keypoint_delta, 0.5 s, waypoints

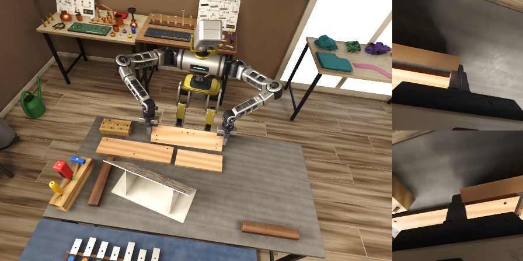R -208 1101 853, -4 99 -15, 99 2 -12, 0. L 259 1102 795, 1 99 -16, 99 -3 -11, 0. Base. Camera 1921, 6 78 62, 100 -8 0

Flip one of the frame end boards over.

R497524557494472418494471418 L489524558483472418483471419 B500500500
